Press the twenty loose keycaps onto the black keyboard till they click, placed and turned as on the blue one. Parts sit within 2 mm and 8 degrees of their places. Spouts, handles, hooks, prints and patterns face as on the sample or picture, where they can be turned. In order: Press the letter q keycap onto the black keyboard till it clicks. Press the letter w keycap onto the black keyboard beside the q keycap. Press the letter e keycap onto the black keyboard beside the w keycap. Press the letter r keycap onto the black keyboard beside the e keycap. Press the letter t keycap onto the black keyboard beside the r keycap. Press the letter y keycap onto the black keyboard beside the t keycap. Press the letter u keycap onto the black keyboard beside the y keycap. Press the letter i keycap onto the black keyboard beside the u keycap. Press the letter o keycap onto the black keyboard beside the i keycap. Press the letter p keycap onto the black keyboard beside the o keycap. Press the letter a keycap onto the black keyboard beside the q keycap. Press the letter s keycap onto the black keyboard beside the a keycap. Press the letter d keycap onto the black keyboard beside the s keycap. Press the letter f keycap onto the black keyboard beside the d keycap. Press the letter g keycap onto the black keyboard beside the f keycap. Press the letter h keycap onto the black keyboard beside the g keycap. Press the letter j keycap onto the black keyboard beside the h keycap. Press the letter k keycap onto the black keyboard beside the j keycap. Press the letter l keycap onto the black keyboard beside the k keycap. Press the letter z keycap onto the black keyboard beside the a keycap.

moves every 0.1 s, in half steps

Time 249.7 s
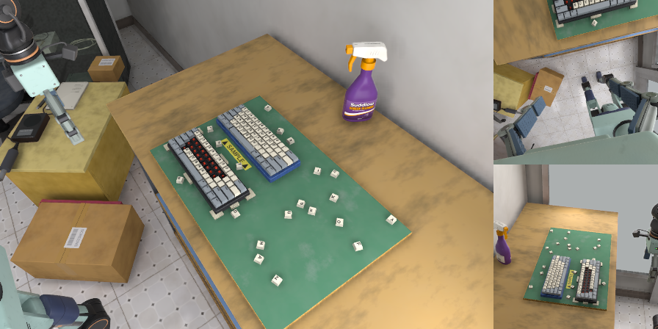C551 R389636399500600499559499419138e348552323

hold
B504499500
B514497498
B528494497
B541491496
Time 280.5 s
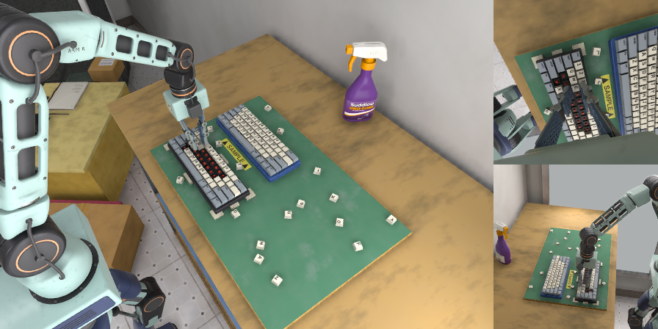C551 R454682425500600500583500556022e417562362

R500494500
R500498500
hold
hold
hold
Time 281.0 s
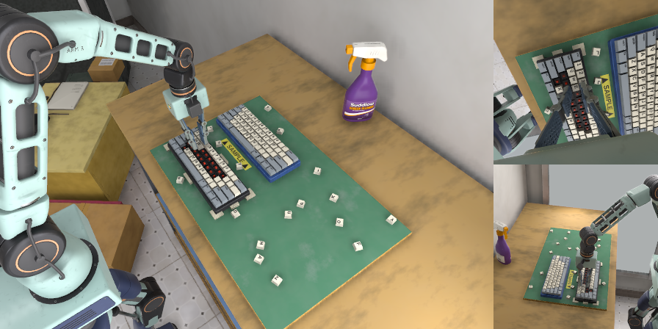C551 R454682425500600500583500556022e417562362

hold
hold
hold
hold
hold
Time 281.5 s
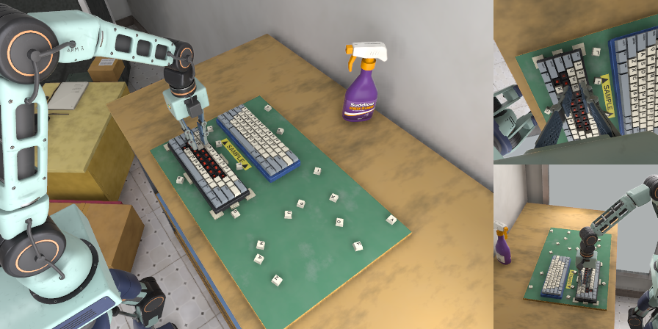C551 R454682425500600500583500556022e417562362

hold
hold
R497498504505500503478
R494498507511500506500
R494498507513500509500
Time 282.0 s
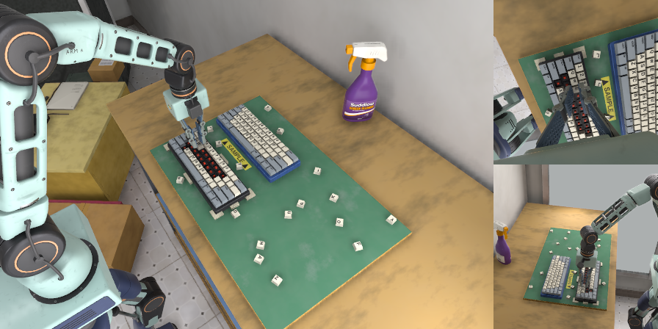C551 R453681426497600505583500556010e418562360

R494500507513500509500
R497502505509500506500
R499506504507500506500
R498518502
R496528497
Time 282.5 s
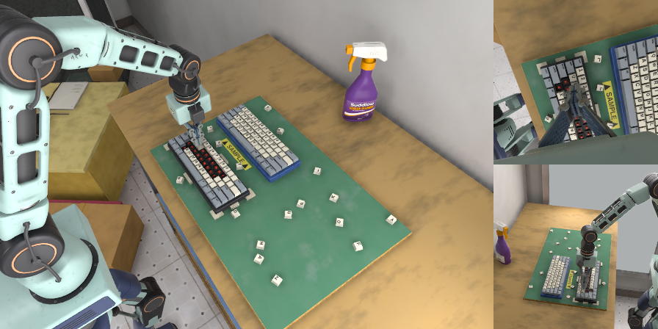C551 R453683427492599512583500556000e420562359

R496530497
R495538495
R495540495
R497538495
R498520498
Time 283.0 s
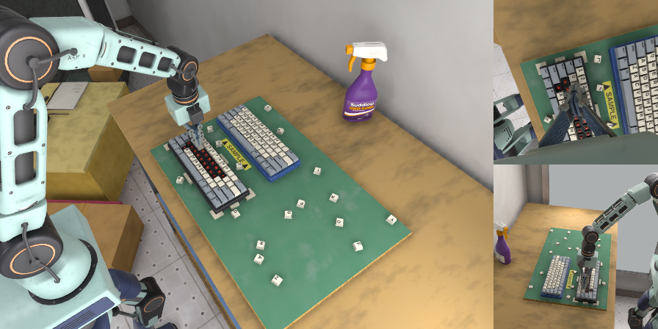C551 R453683427494599512583498556000e420562359

R500502500
R500500500
R500500500
hold
hold
R502492500496502497524
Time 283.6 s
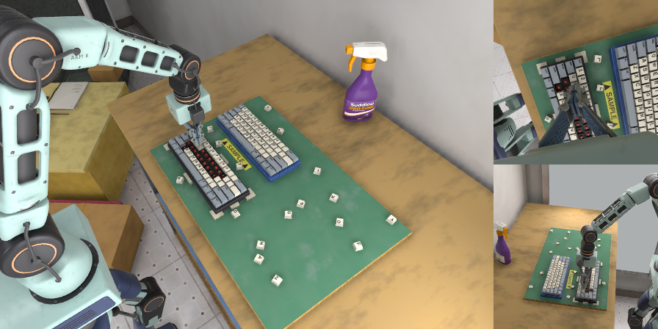C551 R453683427492599511583500556000e420562358

R510486502493504494500
R529482508489514494500
R554484513487528493500
R586492520487542495500
R609498524489552496500
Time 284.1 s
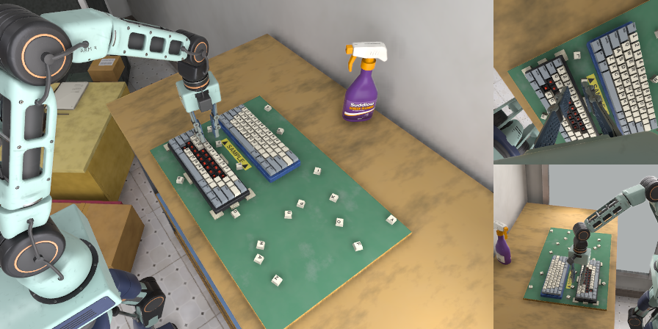C551 R465679430499600502593500538030e422566365

R619502526494558499500
R621500527500560500500
R623500527502560498500
R623502529500558498500
R611508527500554498500
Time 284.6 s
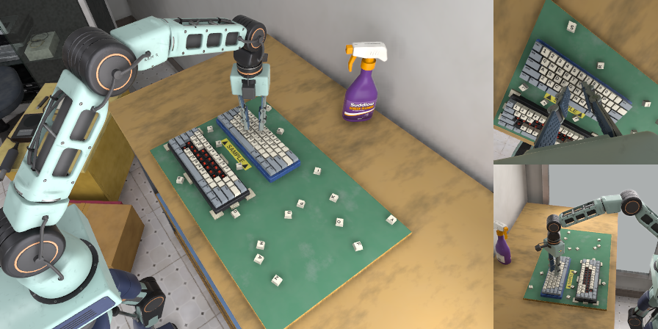C551 R495679436499600499599501487030e439584379

R595514524502546498500
R566520516502532498500
R539528510501518496500
R517526508501508496500
R505524503
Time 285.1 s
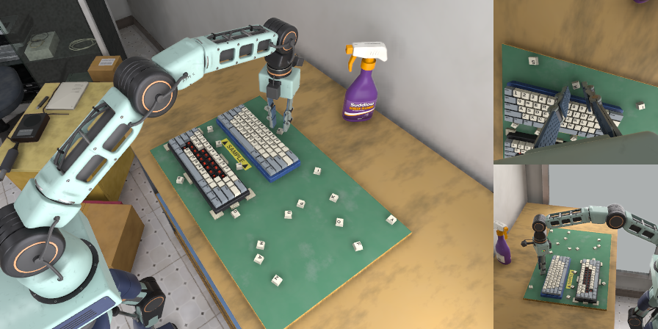C551 R514686441500600499590500456030e448601385

R502518500
R500516500
hold
R500504500
hold
hold
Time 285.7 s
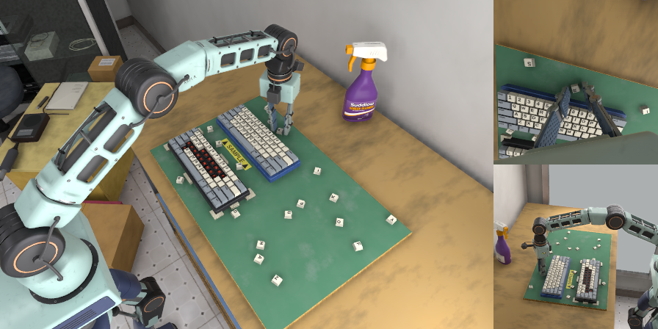C551 R514689441500600500590499456030e448602385

hold
R500500500500500500485
hold
hold
hold
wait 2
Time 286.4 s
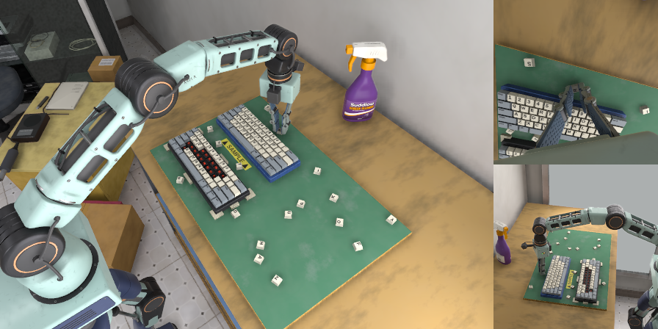C551 R514689441500600500590499456015e448602385

R500494500
R498484500
R494470499500506500500
R486458497500514500500
R471456490502530500500
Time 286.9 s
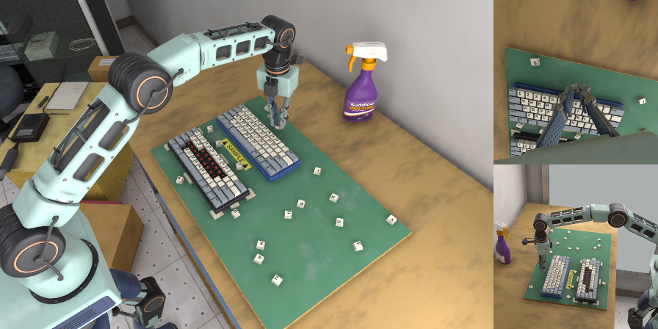C551 R512682441500600500586500449015e447598384

R451464482500552500500
R433476476500570502500
R419490475500582502500e428428491
R416498471500588502500e424434493
R412500470500592502500
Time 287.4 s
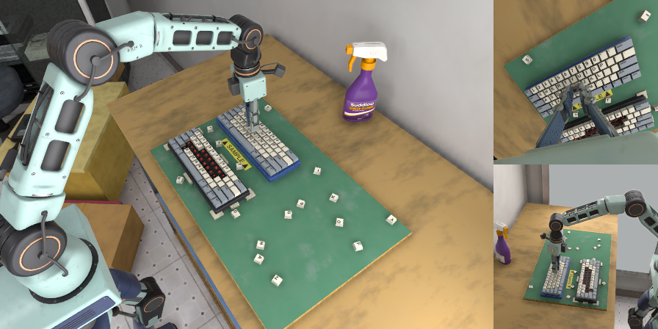C551 R491677433500600501530501405015e430579380

R415500468498592502500
R416500471498590502500
R414500472500592502500
R414500470500592502500
R418502471500586502500
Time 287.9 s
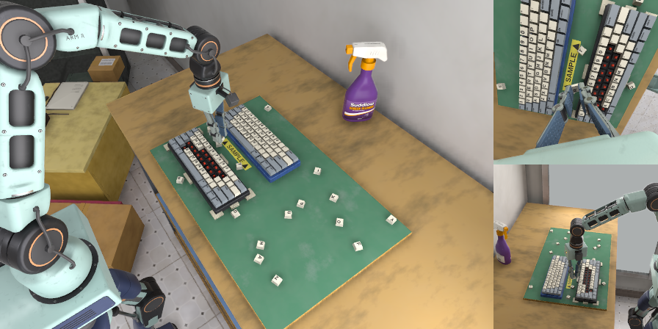C551 R468677425501600501446501416015e411566374

R426504475500578502500
R443508480498560502500
R466510487498538502500
R483512494500520502500
R494508499500508502500
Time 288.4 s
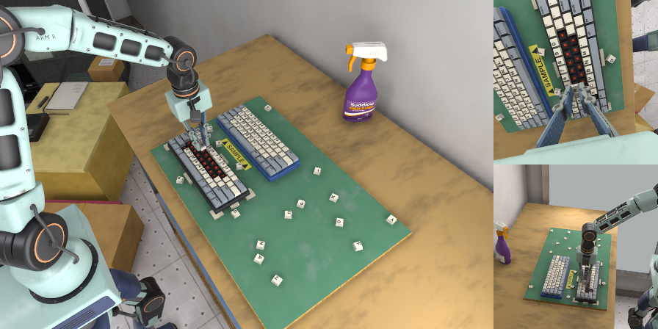C551 R457680421500600500417500444015e402562370

R498506500
hold
hold
hold
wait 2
R500504500
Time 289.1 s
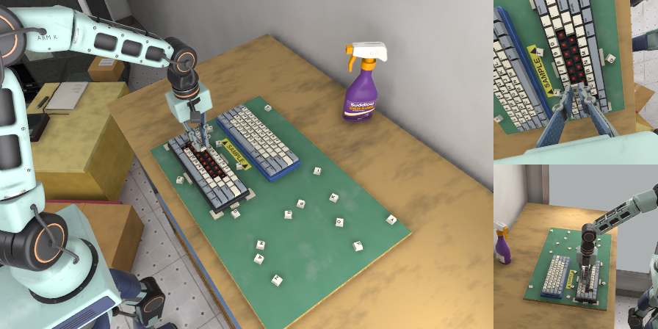C551 R457680421500600500417500444015e402562371

R500506500
R500508500
R500510498
R500510498
R500508500
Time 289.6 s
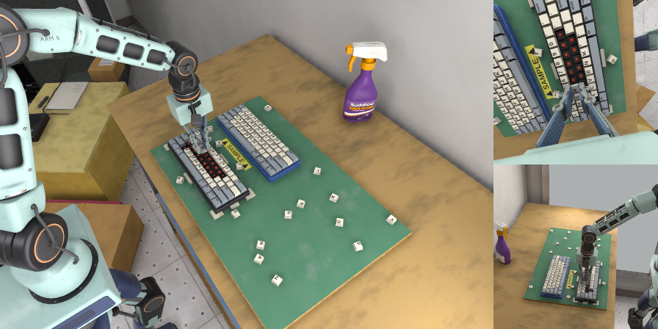C551 R457683421500600500417500444015e403563372

hold
hold
R500500500500500500506
hold
hold
hold
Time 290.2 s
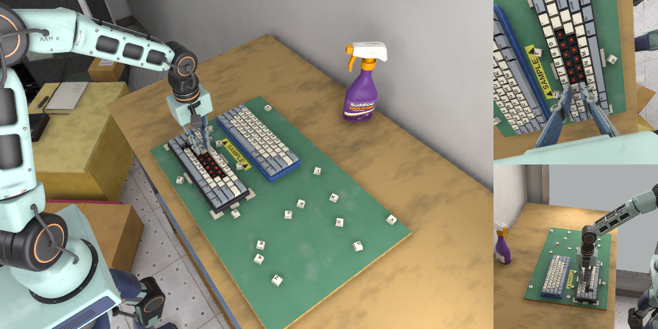C551 R457683421500600500417500444021e402563372

R502496502
R500494502
R500496500
hold
hold
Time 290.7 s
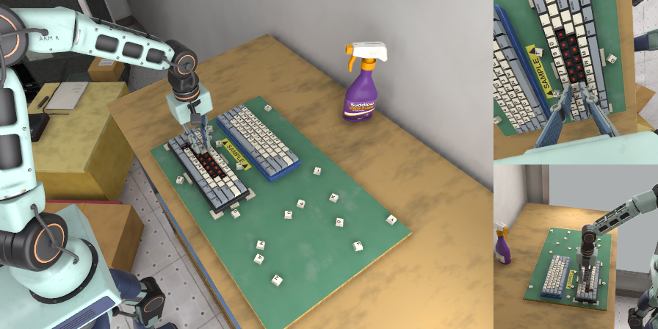C551 R457682421500600500417500444021e402563372

hold
R501498496495500497479
R504498491491500494500
R504500491487500491500
R506500493487500491500
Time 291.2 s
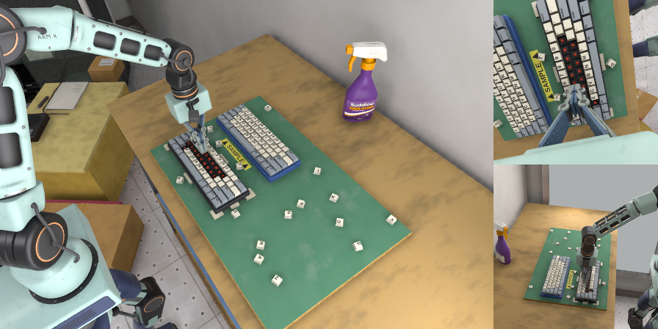C551 R458682419505600493417500444000e401563373

R505500495489500494500
R503504496493500496500
R499518496
R496528497
R496532497
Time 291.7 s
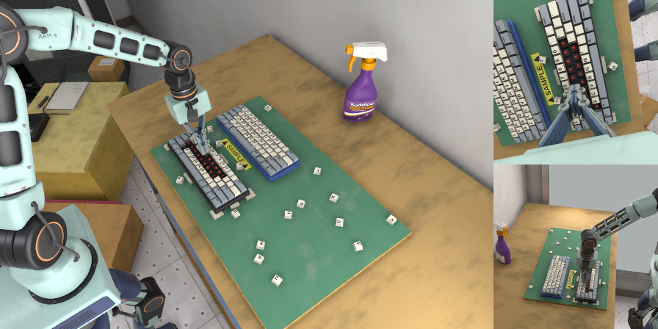C551 R458683418508599489417501444000e400565376

R497538495
R495540495
R497538495
R498520498
R500504500
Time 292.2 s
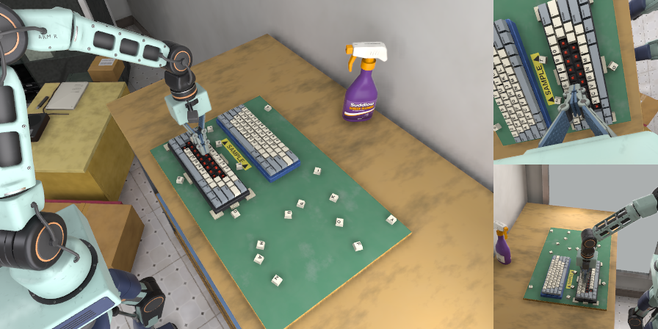C551 R458683418508599490417501444000e400564375

R500500500
hold
hold
R500494500504500501524
R500486500507498504500
